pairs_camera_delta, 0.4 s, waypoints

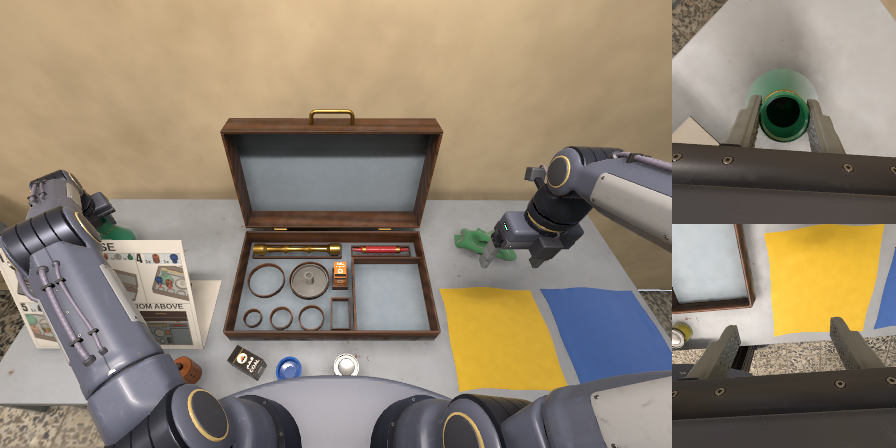R 333 70 579, 0 62 79, 100 0 0, 87. L -672 3 872, -24 36 90, 75 -52 41, 41. Base. Head 0 52. Camera 800, 0 -62 -79

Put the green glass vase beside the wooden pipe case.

R: position x=+0 y=+0 z=+0 rotation rx=+0.0 ry=-0.1 rz=+0.0 | L: position x=+19 y=-39 z=-60 rotation rx=+0.4 ry=+0.0 rz=+0.7 grip=-9 | base forward=+0 left=+0 turn_left=+0.0
